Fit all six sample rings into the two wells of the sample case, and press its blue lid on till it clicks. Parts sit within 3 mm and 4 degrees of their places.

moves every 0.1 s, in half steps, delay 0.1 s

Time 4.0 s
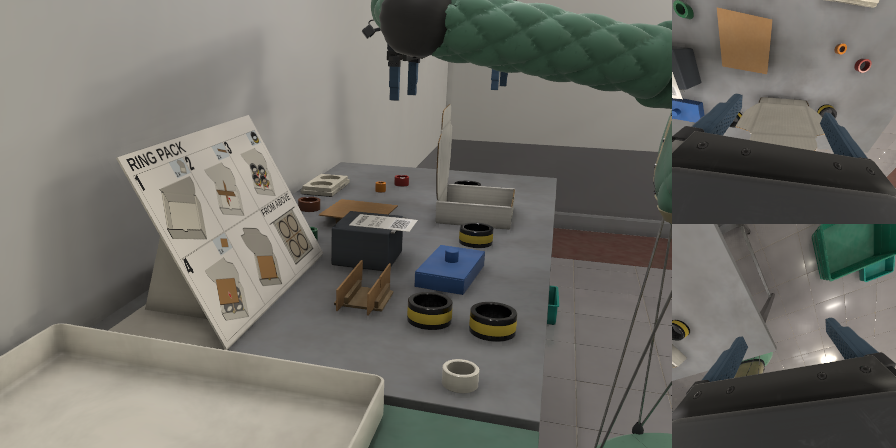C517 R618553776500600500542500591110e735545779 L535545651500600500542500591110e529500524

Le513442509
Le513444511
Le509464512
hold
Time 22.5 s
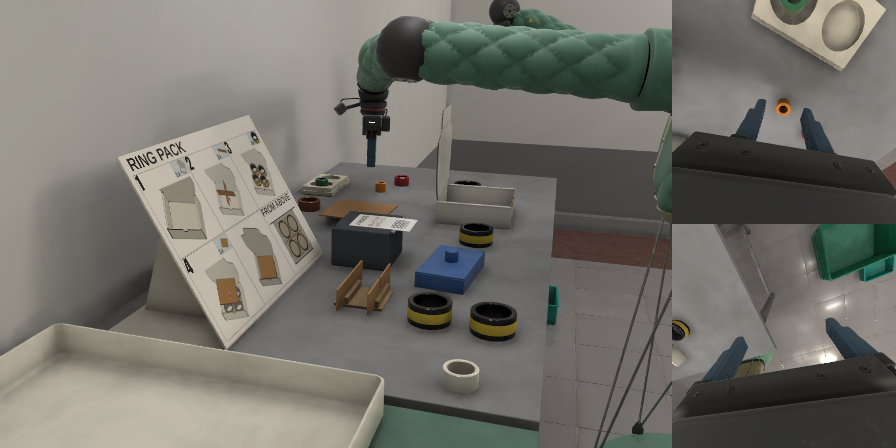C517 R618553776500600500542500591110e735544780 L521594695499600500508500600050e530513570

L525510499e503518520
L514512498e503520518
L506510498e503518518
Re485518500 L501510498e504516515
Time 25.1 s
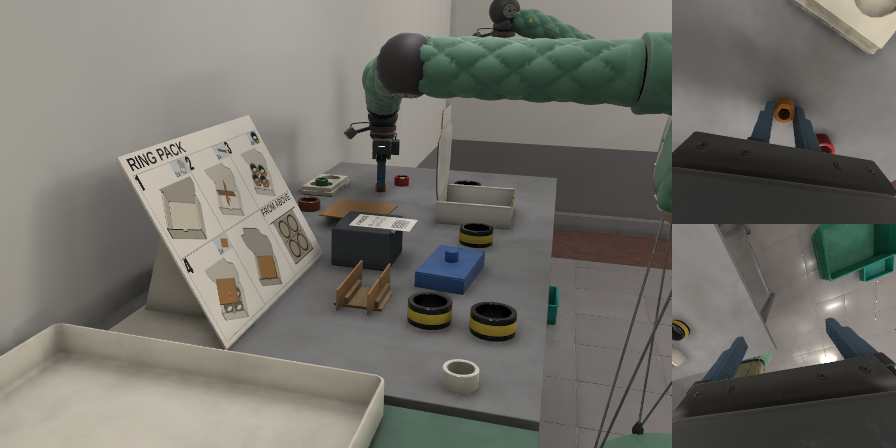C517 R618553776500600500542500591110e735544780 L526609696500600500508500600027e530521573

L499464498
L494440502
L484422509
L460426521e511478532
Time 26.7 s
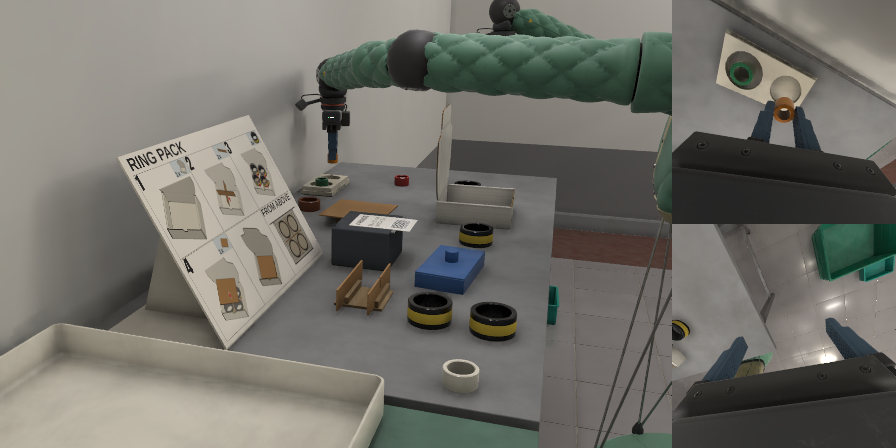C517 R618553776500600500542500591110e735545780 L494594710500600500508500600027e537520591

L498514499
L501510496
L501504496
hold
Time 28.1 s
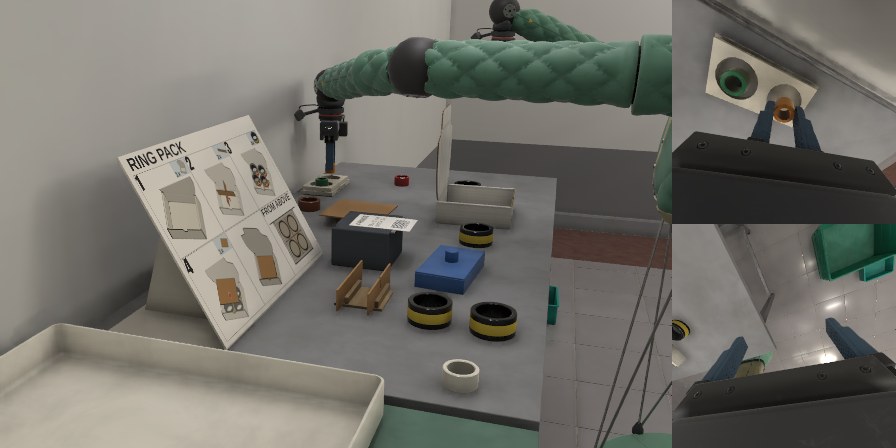C517 R618553776500600500542500591110e735545780 L493600711500600500508500600027e538523593

L501508498
L501508498
L501508498
L501506498
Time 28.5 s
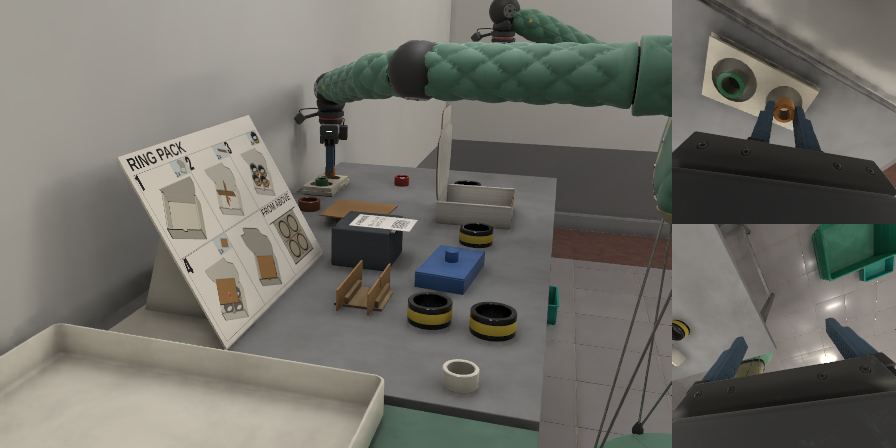C517 R618553776500600500542500591110e735545780 L493603711500600500508500600027e538525593

L501506496
L503506497
L503506497
L501506498
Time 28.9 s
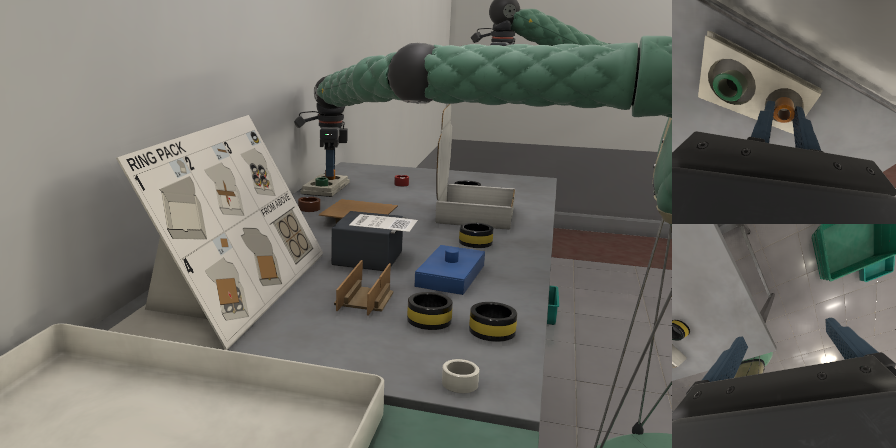C517 R618553776500600500542500591110e735545780 L493605711500600500508500600027e538526593

hold
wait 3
L501496498500500500515
L501496498500500500509
hold
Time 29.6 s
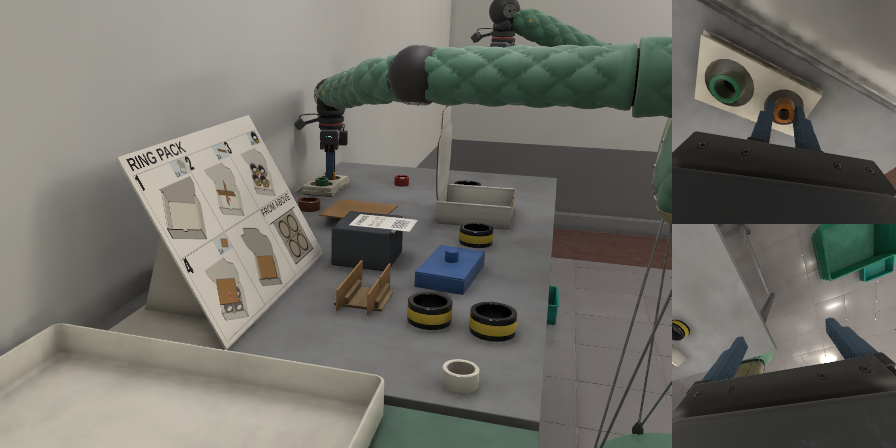C517 R618553776500600500542500591110e735545780 L493606711500600500508500600027e538527593

hold
hold
hold
hold
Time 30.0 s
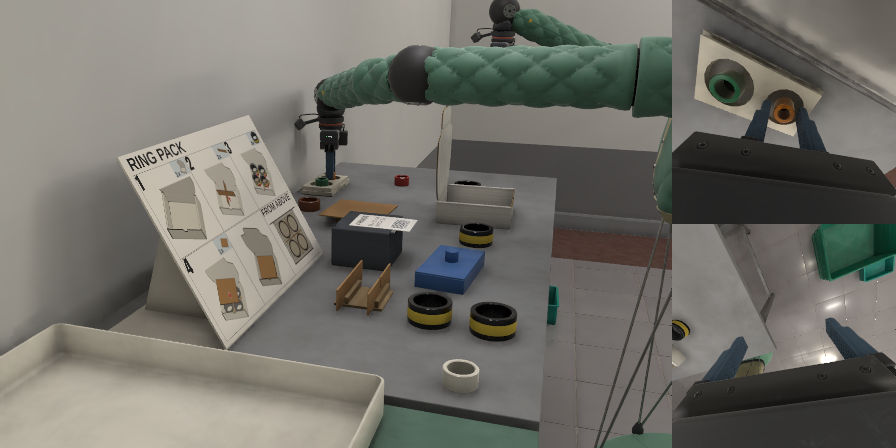C517 R618553776500600500542500591110e735545780 L493606711500600500508500600036e538527593

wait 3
L501482496
L505464496e509488518
L527444499
L552438500500500500526
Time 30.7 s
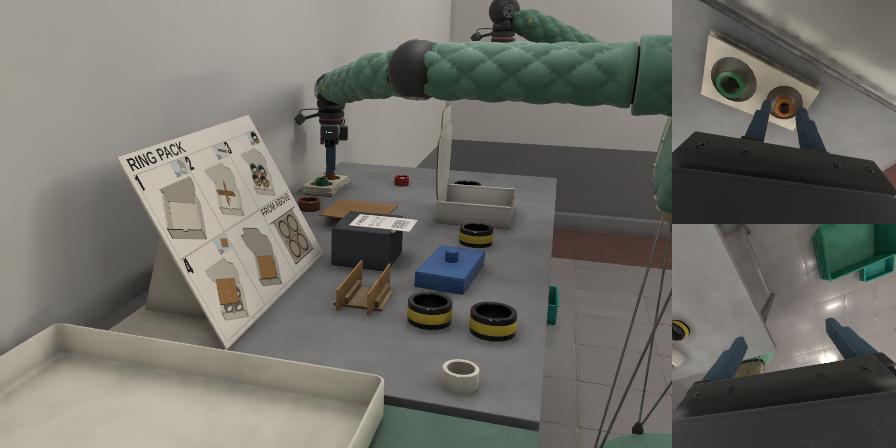C517 R618553776500600500542500591110e735545780 L494601711500600500508500600036e538524593

L579454501
R501496498 L601476504e501490504
L607492506e504494507
L609494505e505494511
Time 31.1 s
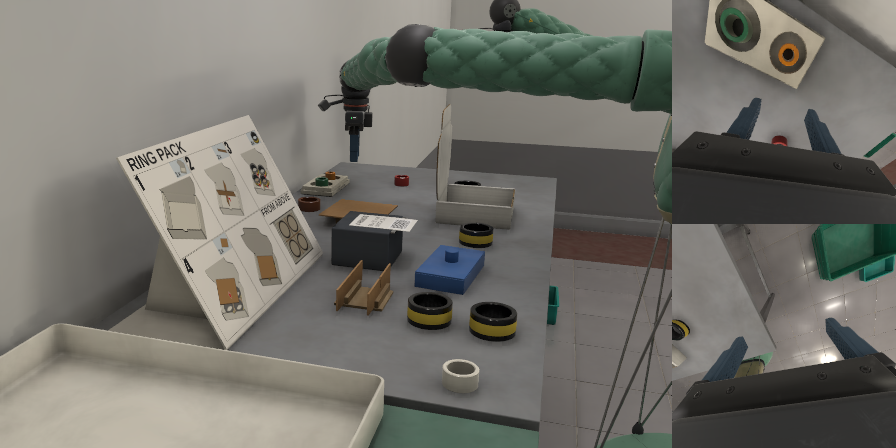C517 R618553776500600500542500591110e735544780 L512594712500600500508500600062e536517588

L601498504e506502515
L588498503e507504519
L573500501e507508519
L560502500e507510519
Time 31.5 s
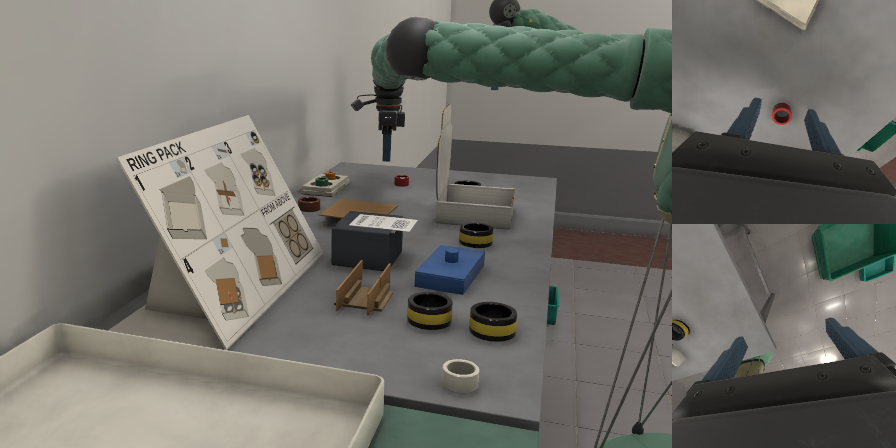C517 R618553776500600500542500591110e735545780 L533594713500600500508500600062e536514588

L546506500e507514519
L531508500
L516512500
L508514498
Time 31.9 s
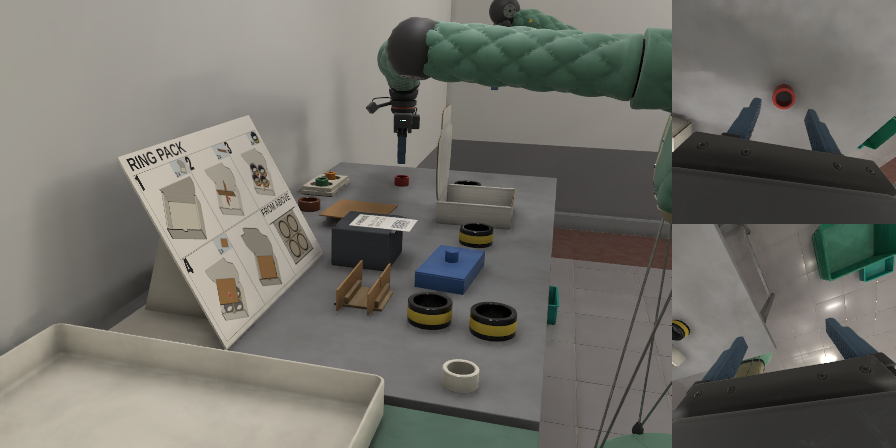C517 R618553776500600500542500591110e735545780 L541596713500600500508500600062e536514589

L503510497
L501504498
hold
hold
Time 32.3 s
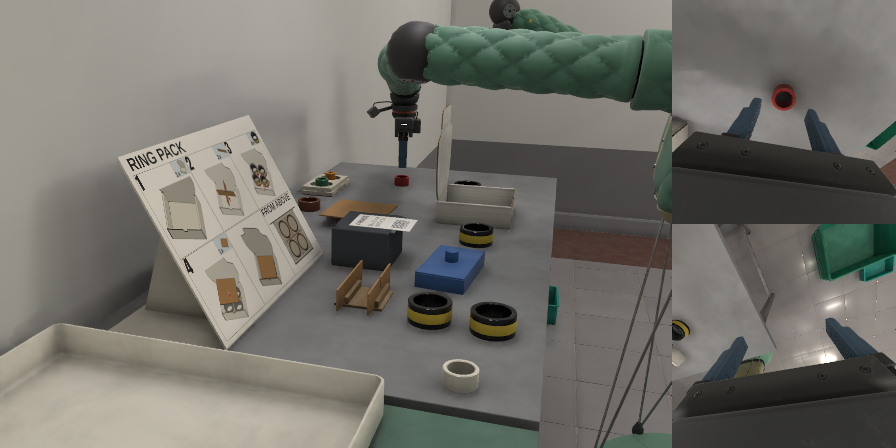C517 R618553776500600500542500591110e735545780 L542598714500600500508500600062e536516589

hold
L501510498
L501526498500500500490
L501538498
L501540498e507532519
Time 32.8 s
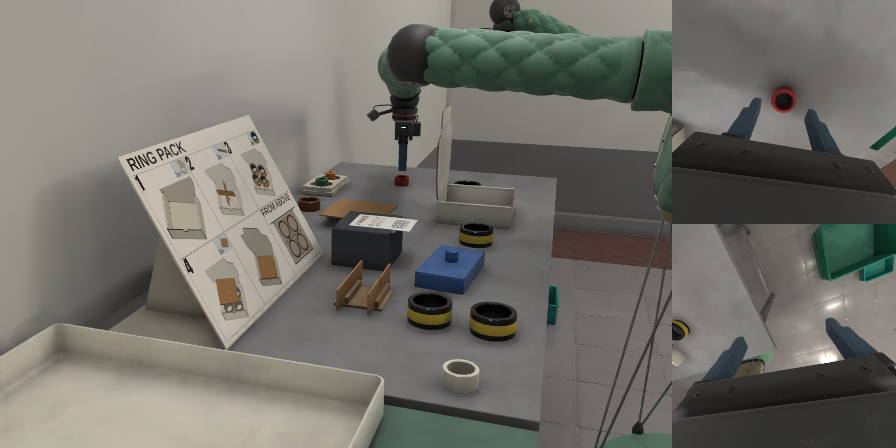C517 R618553776500600500542500591110e735545780 L542601714500600500508500600062e536518589

L501532498e507526519
L501518498e506522515
L501506498e505518511
Le506514513
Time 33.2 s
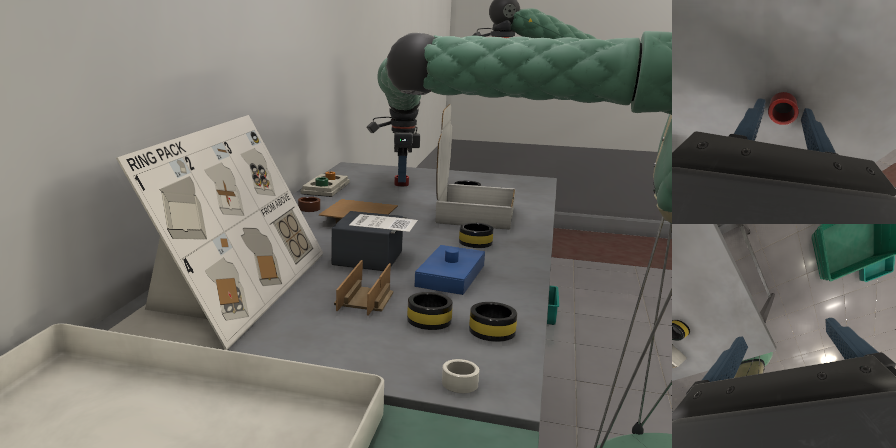C517 R618553776500600500542500591110e735544780 L542608714500600500508500600052e537521590

hold
L501496498500500500479
hold
hold
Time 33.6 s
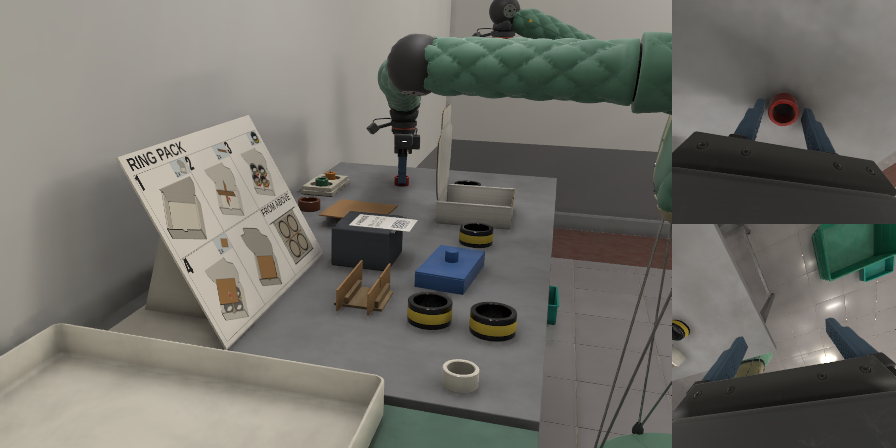C517 R618553776500600500542500591110e735544780 L542609714500600500508500600052e537522590

hold
hold
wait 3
L499482498
L499464498
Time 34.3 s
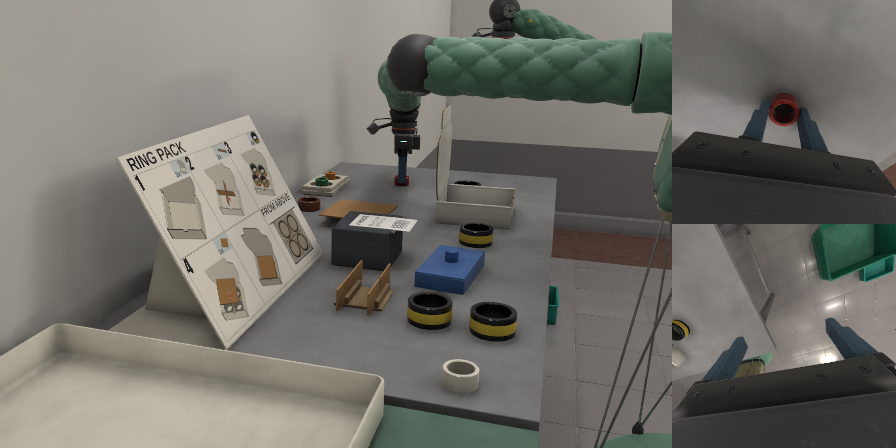C517 R618553776500600500542500591110e735544780 L542609714500600499508500600039e537522590

L493438496
L481422491e502468499
L453426486e500472494
L425442483e500488492
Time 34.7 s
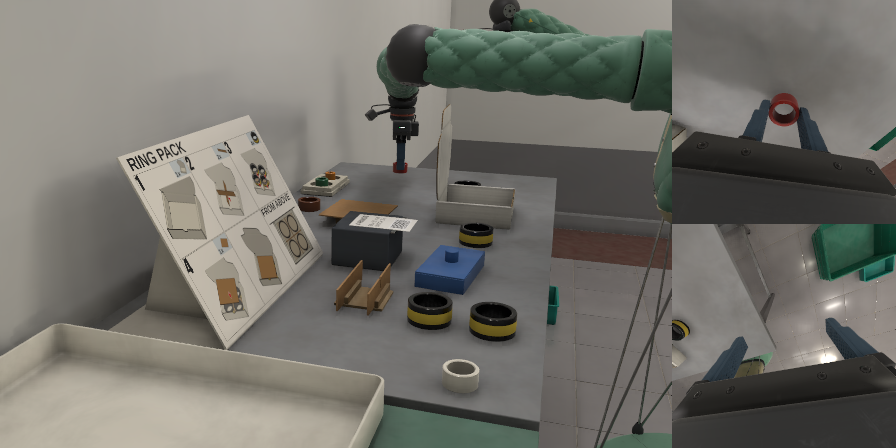C517 R618553776500600500542500591110e735545780 L540598713500600500508500600039e536516588

L406468482500500500500e500506500
L405486486e503516510
L412496491e505522519
L419498493e509518525
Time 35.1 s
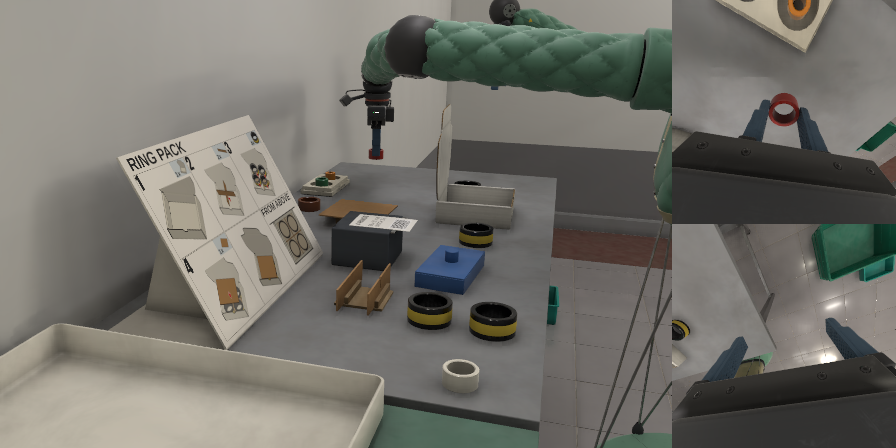C517 R618553776500600500542500591110e735545780 L519590710501600500509500600039e535514586

L430498494
L437498498
L444500499
L454504500
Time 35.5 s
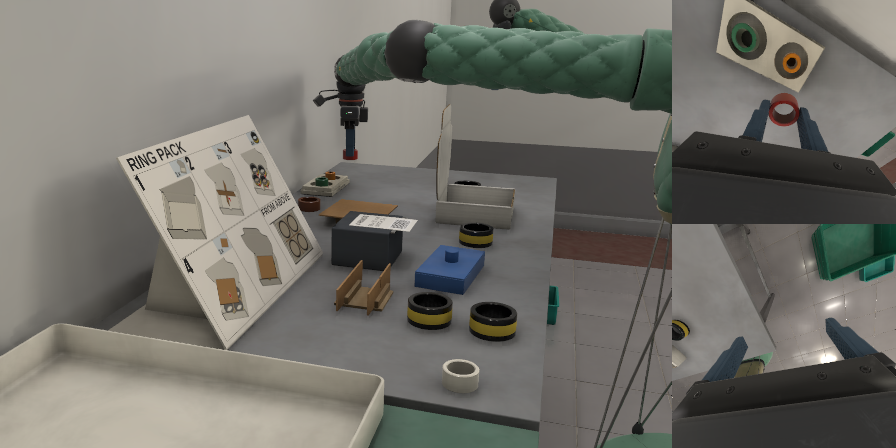C517 R618553776500600500542500591110e735545780 L505590710501600500508500600039e536516587

L460508498
L467512501
L477514500
L485518500
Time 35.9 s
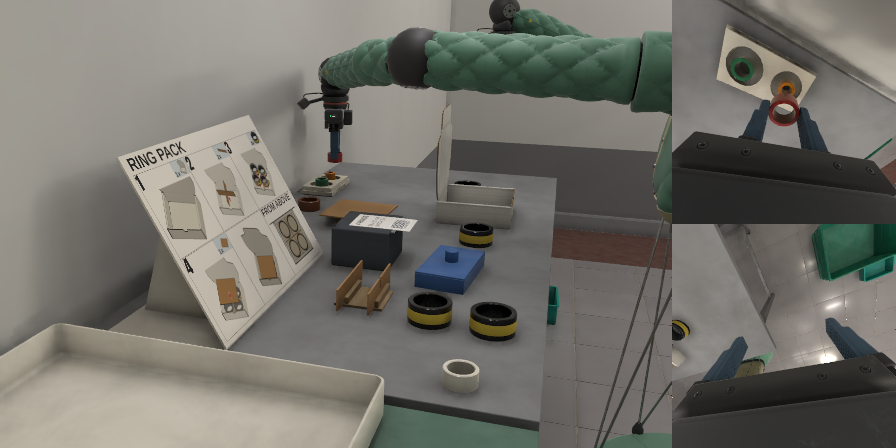C517 R618553776500600500542500591110e735545780 L495593710501600500508500600039e537519591

L493520498
L499518496e511520526
L501510496
L501502498
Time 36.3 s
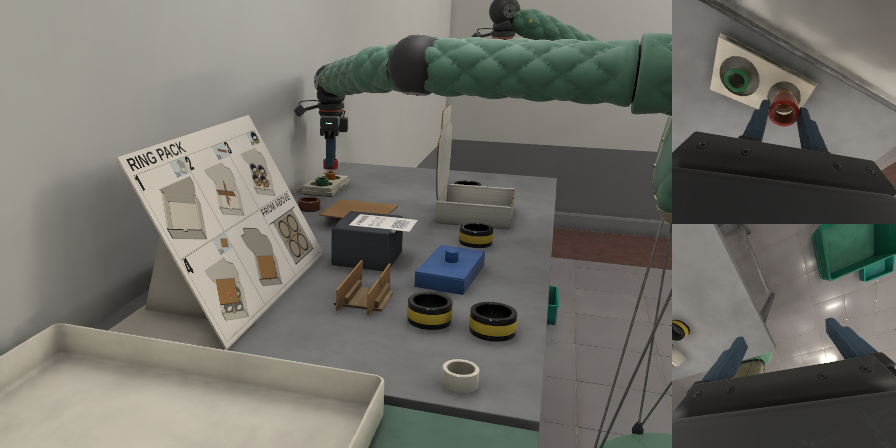C517 R618553776500600500542500591110e735544780 L493598711500600500508500600039e537522592

hold
hold
hold
L501498496
L501502496
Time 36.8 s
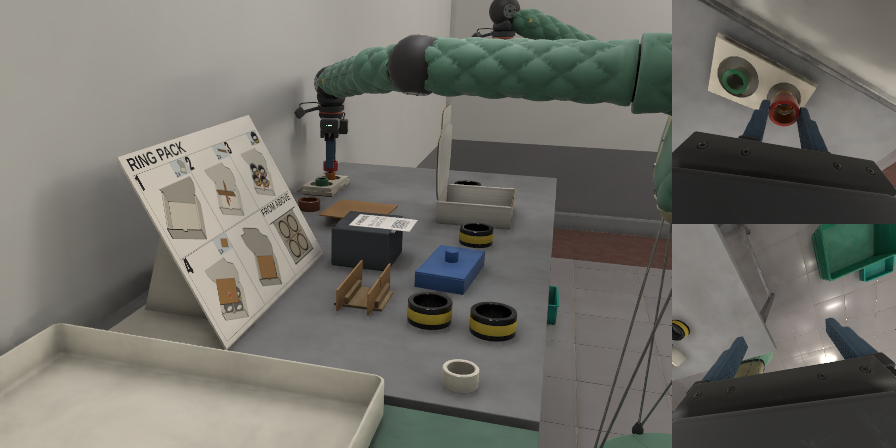C517 R618553776500600500542500591110e735544780 L493599711500600500508500600039e538522593

L499506496
L501508498
L501508498
L501506498
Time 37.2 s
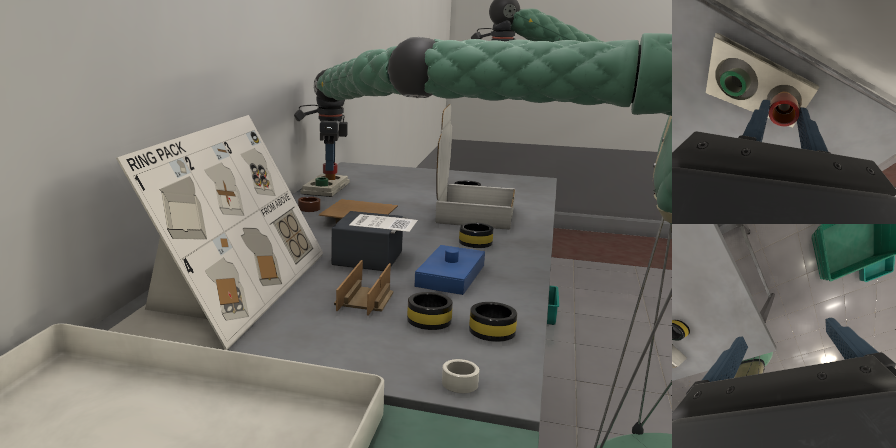C517 R618553776500600500542500591110e735544780 L493601711500600500508500600039e538523593

L501506498
L503506497
L503508497
L501508498
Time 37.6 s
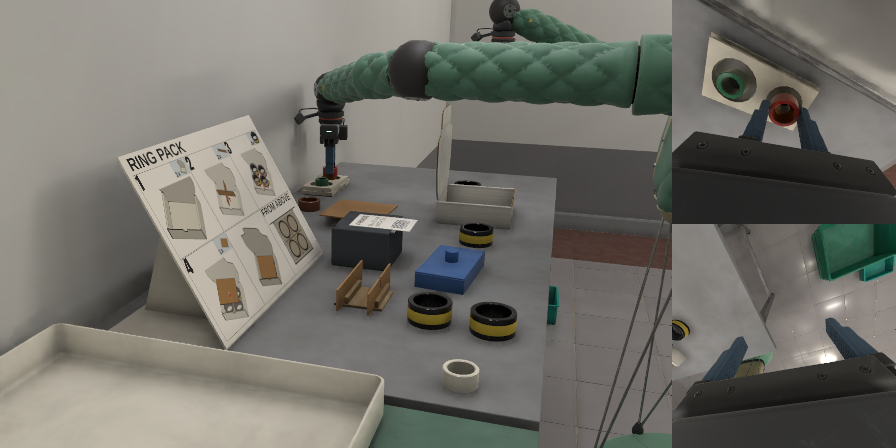C517 R618553776500600500542500591110e735544780 L493603711500600500508500600039e538524593

L501506498
L501506498
L501506496
L501506496
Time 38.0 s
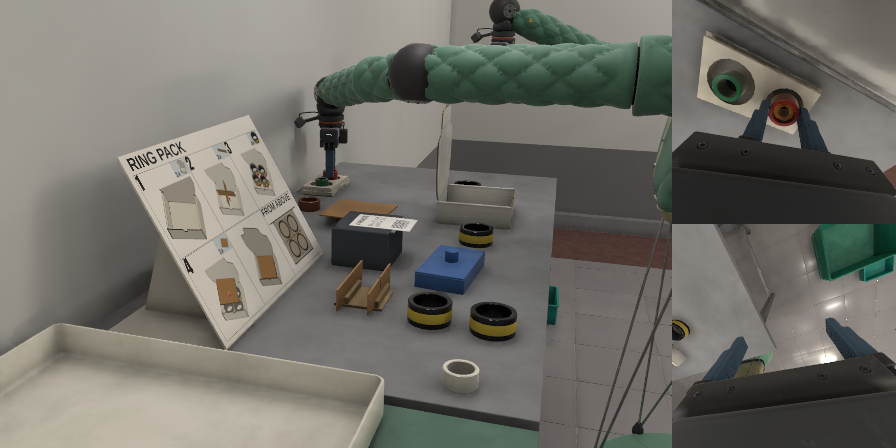C517 R618553776500600500542500591110e735544780 L493605711500600500508500600039e538526593

L501504498
hold
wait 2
L501498498502500499515
L501498498502500499509
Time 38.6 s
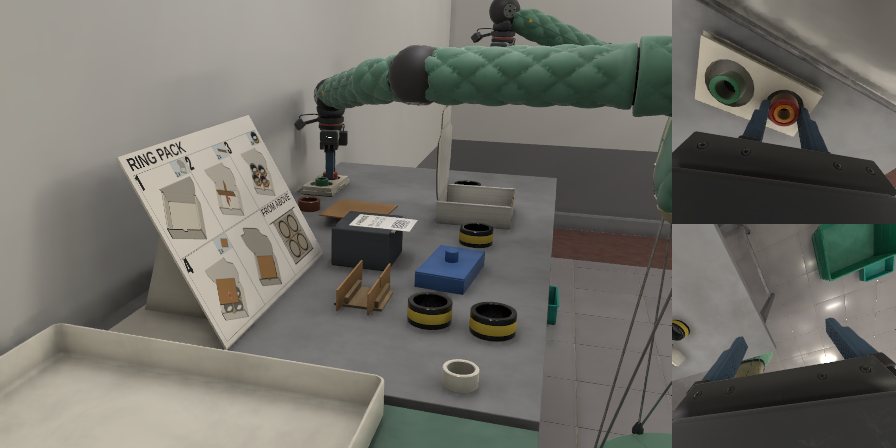C517 R618553776500600500542500591110e735544779 L493606711500600500509500600039e538527593

hold
hold
hold
hold
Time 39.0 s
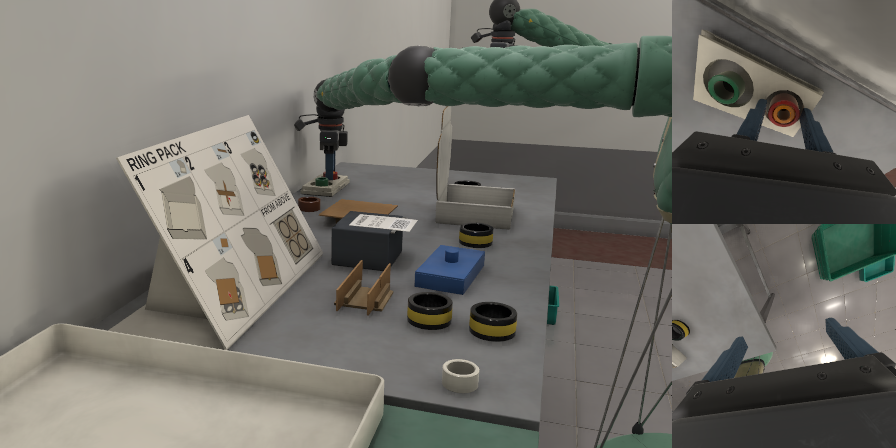C517 R618553776500600500542500591110e735544779 L493607711501600500509500600048e538527593

L501480496
L501460496e509488518
L503430487e502470506
L507410473500500500520e495462489
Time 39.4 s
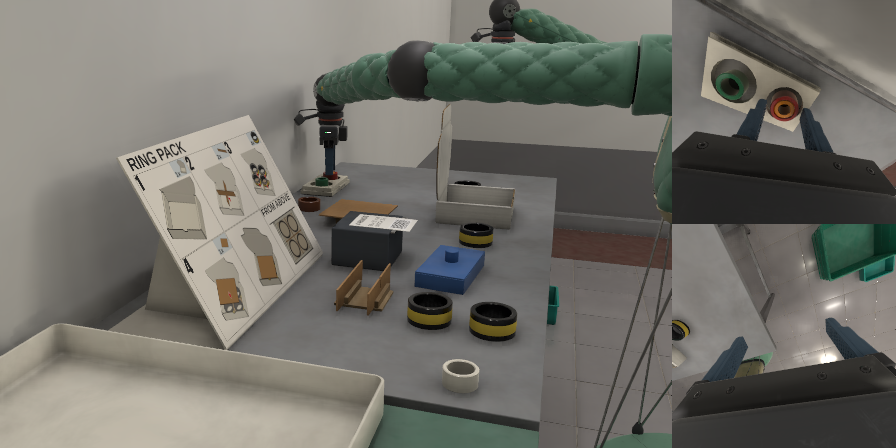C517 R618553776500600500542500591110e735544779 L493601710500600500509500600048e537525592

L509420442e484462455
L514444415500500500500
L517468394
L519488387e475494401
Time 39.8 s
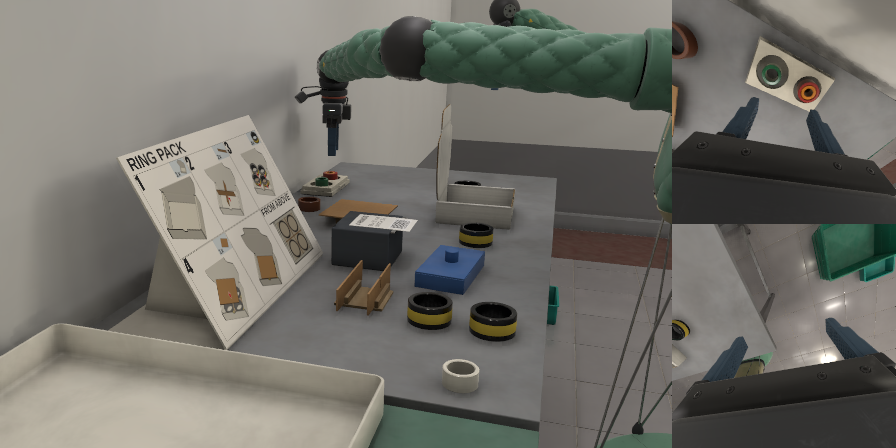C517 R618553776500600500542500591110e735545780 L495586697499600500509500600068e532514578

L518498385e480496404
L520498385e485496400
L521498387e490500403
L520498385e494502402
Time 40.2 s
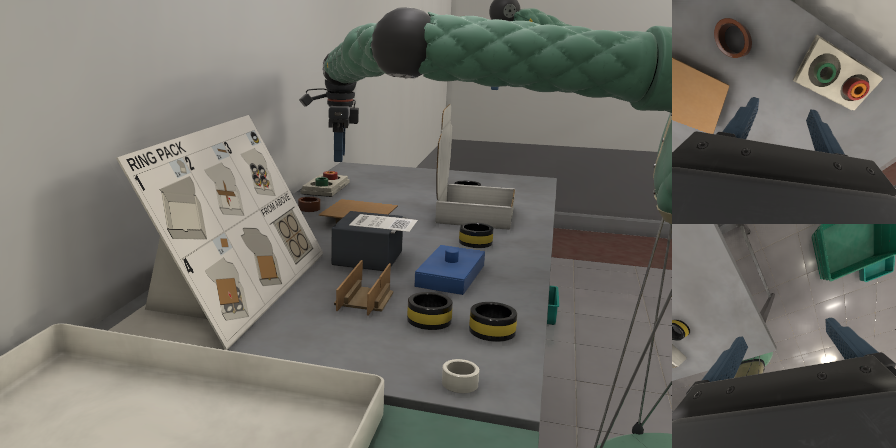C517 R618553776500600500542500591110e736545779 L499586673499600501509499600068e527510553

L522500384e498502403
L520500385e503502404
L520500383e507502405
L520500383
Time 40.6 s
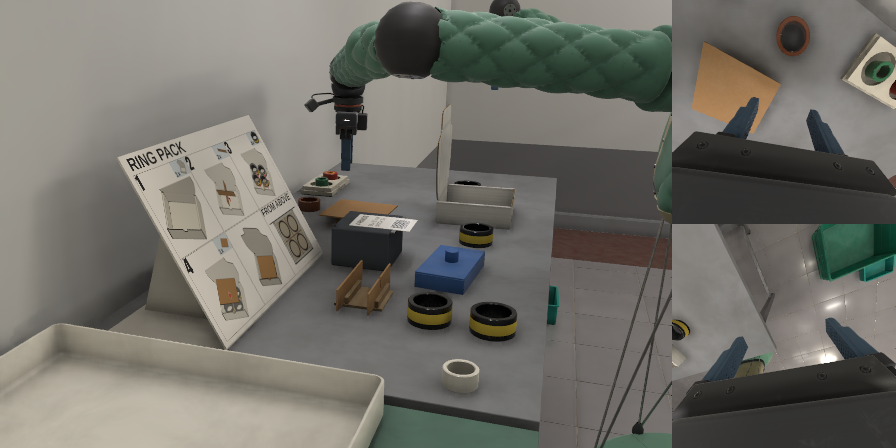C517 R618553776500600500542500591110e735545779 L503586648500600501509499600068e527508528

L519498387
L520500385
L519500387e524504406
L519500387e529504407
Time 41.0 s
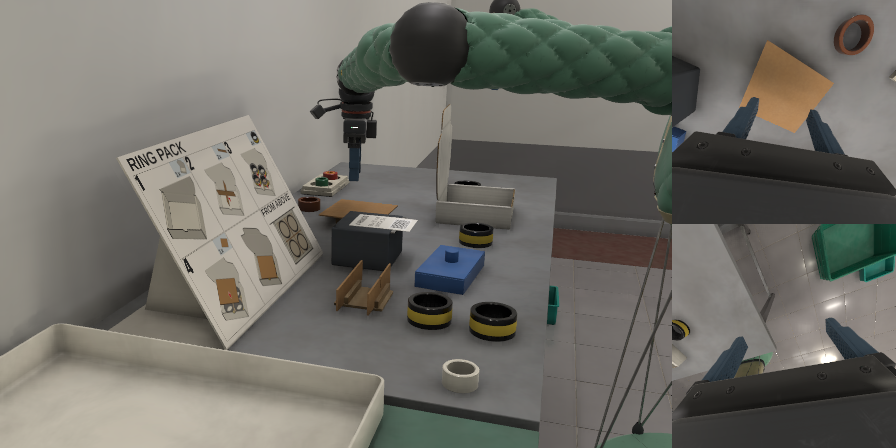C517 R618553776500600500542500591110e735545779 L507586624500600501509499600068e531509503

L520498385e533508408
L521498387e537510409
L519498387e542512410
L518498385e548512408
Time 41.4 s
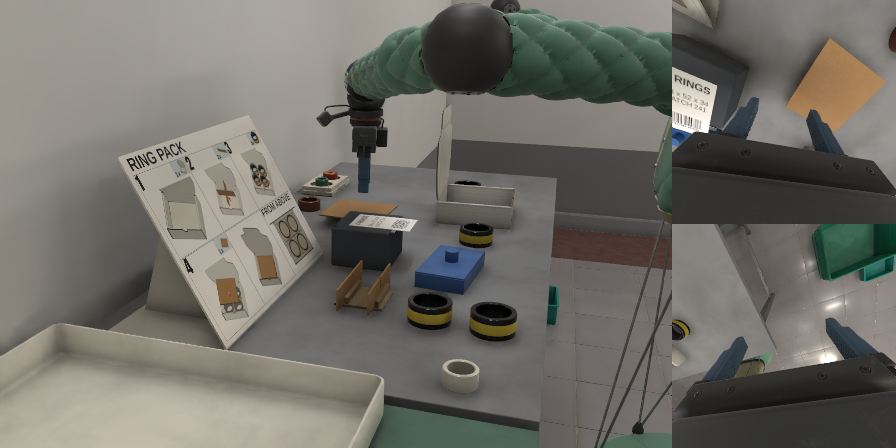C517 R618553776500600500542500591110e736545779 L511586600500600501509499600068e539509480

L518498385e552510411
L519498389
L519498387
L520500385
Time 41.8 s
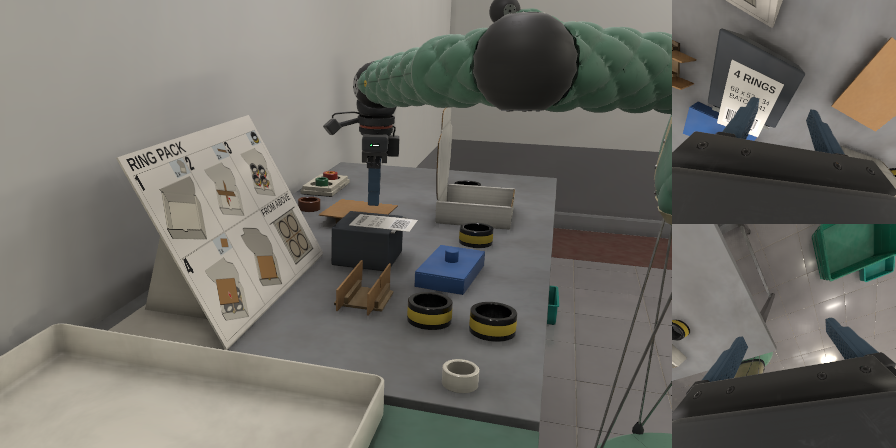C517 R618553776500600500542500591110e735545779 L515586575500600501509499600068e552512458

L519500387
L519500387e573518424
Re488504501 L519498387
L520498385
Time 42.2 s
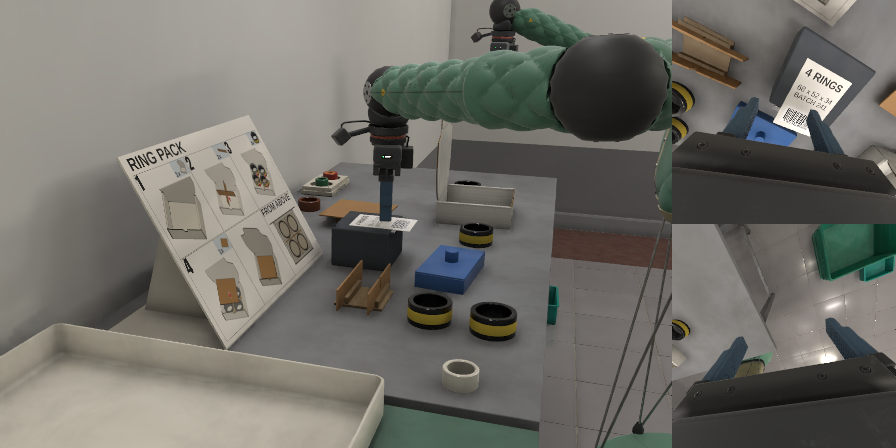C517 R618553776500600500542500591110e735544779 L519586551500600501509499600068e569517438

L521500387
L518496391
L519498389
L519498389
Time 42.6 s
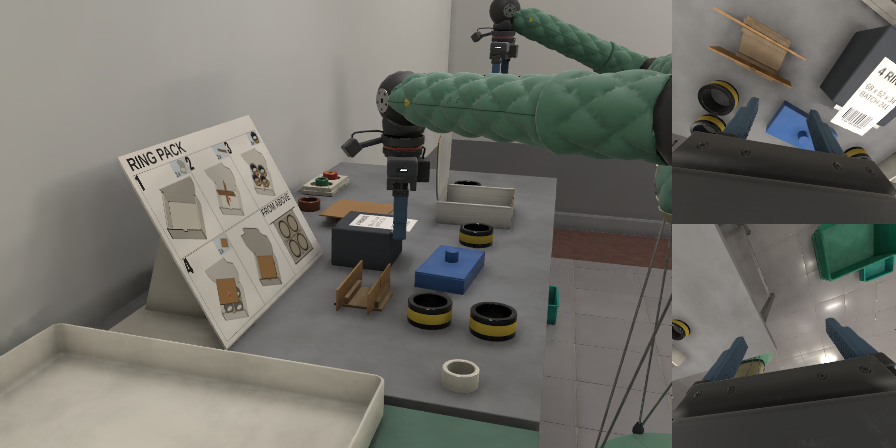C517 R618553776500600500542500591110e735544780 L523586526500600501509499600068e590523422

L521498387
L521498388e589528463
L520498391e585530469
L518498389e584528473
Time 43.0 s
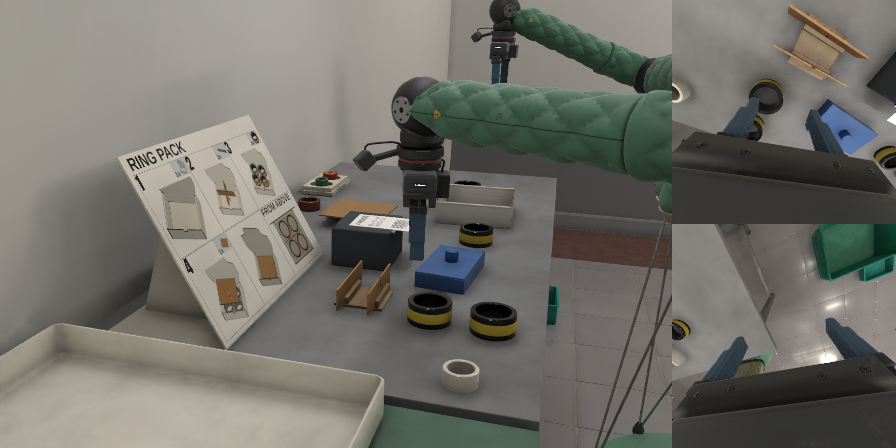C517 R618553776500600500542500591110e735545780 L527586502500600501509499600068e612528411

L519498387e581522478
L521498387e578522483
L522498390e573518486
L519498395e566518490
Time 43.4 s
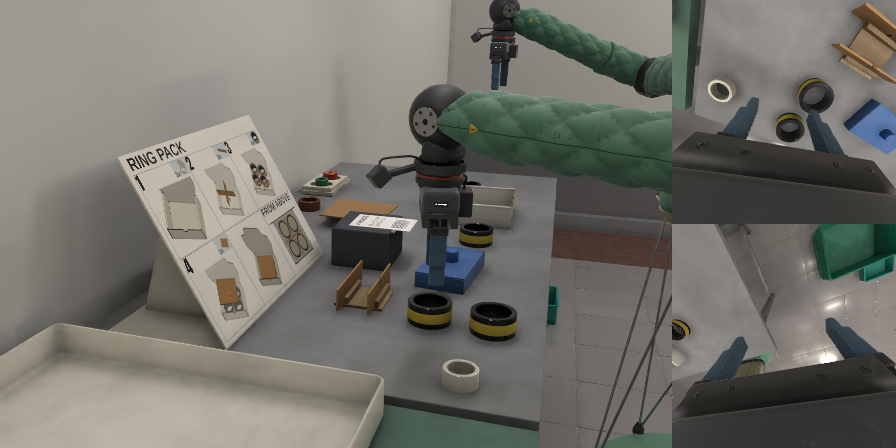C517 R618553776500600500542500591110e735545780 L531587477500600501509499600068e633535406

L517500402e558514492
L516504415e545512496
L515514432
L512522445
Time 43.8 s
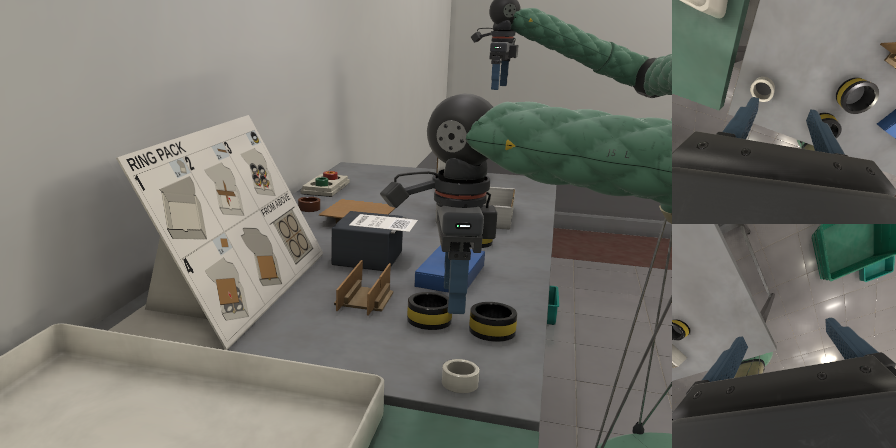C517 R618553776500600500542500591110e735545780 L534588457500600501509499600068e647538404

L508534462
L506542476
L503536487e500504500
L503524495
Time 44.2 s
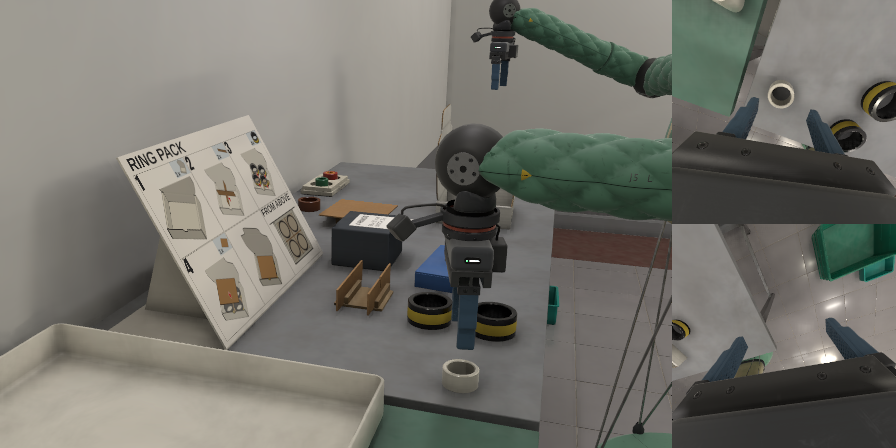C517 R618553776500600500542500591110e735545780 L536596450500600500509500600068e652538403

L502512501
hold
L502498501
hold
hold
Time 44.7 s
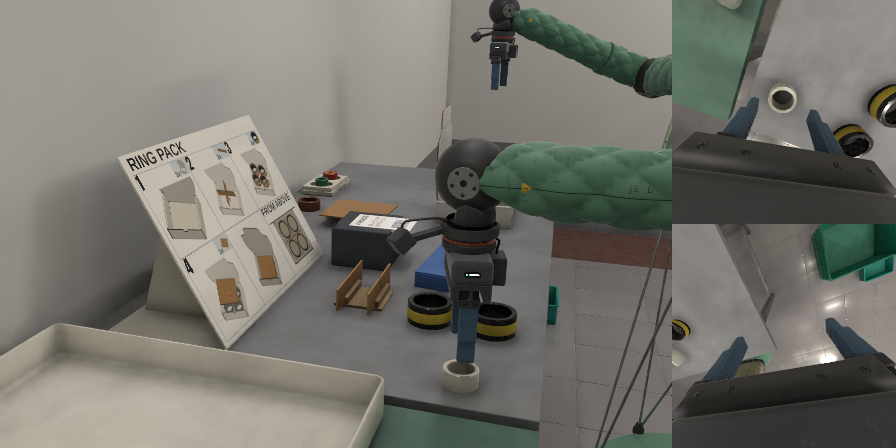C517 R618553776500600500542500591110e735545780 L536599450500600500508500600068e653539403

hold
hold
L501496502
L501498504
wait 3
L504508499
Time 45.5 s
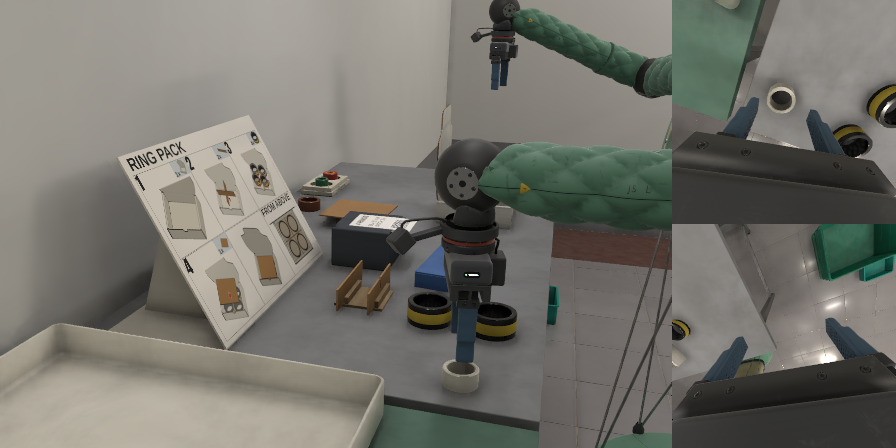C517 R618553776500600500542500591110e735545780 L535599450500600500509500600068e652539403

L503524497500500500490
L503536497
L502538499e494500500
L502528499e492506502
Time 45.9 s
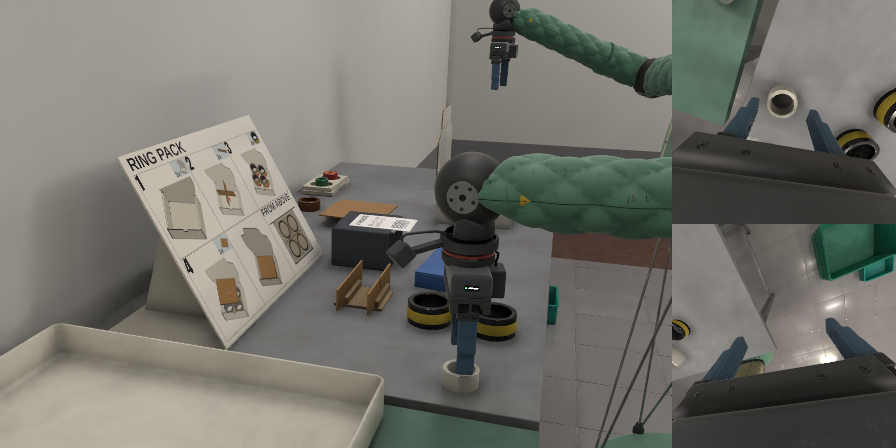C517 R618553776500600500542500591110e735545780 L536604450500600500509500600058e652538403

Re494510500 L502518499
hold
hold
hold
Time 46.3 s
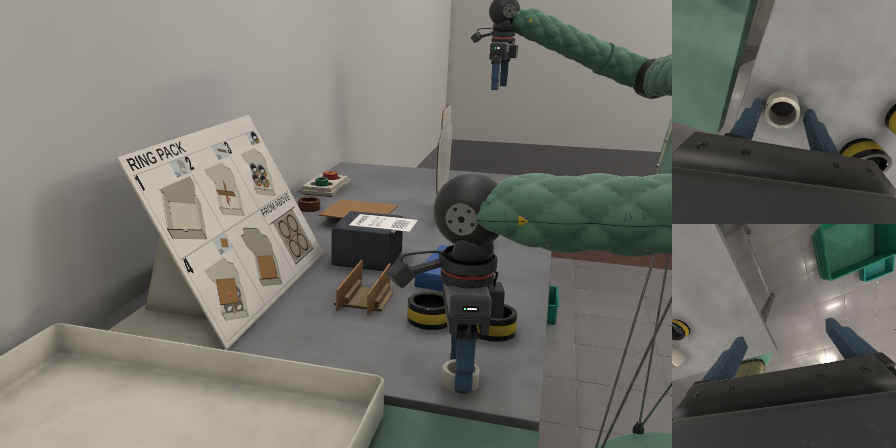C517 R618553776500600500542500591110e734546779 L536609450500600500509500600058e652540403

L502498499500500500479
hold
hold
hold
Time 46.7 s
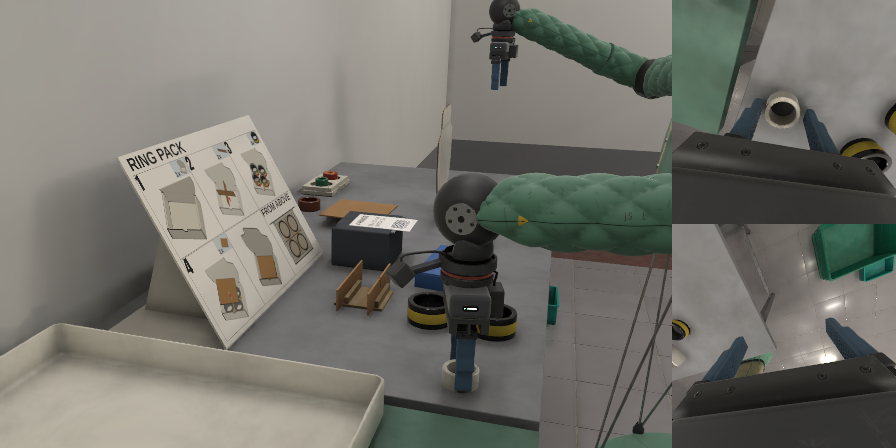C517 R618553776500600500542500591110e734546780 L536609450501600500509500600048e652540403

hold
L502496501
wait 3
L502482499
L502462499
